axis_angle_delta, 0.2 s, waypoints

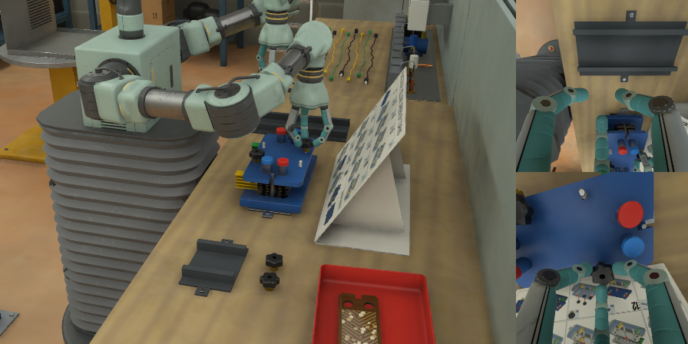R 504 -97 111, -1 0 -100, 67 74 -1, 33, tips 0 -24 147, 22 12 146, -21 12 146. L 370 164 174, 0 -1 -100, 86 51 -1, 43, tips 0 29 147, 26 -15 146, -25 -15 146. Base. Camera 687 -1395 692, -20 87 -46, 97 23 1

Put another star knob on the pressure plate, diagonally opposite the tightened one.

right position: 0.0 0.1 0.6; rotation: 0.02 0.00 1.00 50.0; gripper: 4.4; thumb: 0.0 -0.6 -0.1; index: 0.3 0.2 0.0; middle: -0.5 0.3 0.0
left position: 0.0 0.0 0.0; rotation: -0.01 -0.19 0.98 0.5; gripper: 4.4; thumb: 0.0 0.1 0.0; index: 0.0 0.0 0.0; middle: 0.0 0.0 0.0
base: 0.0 0.1 0.0
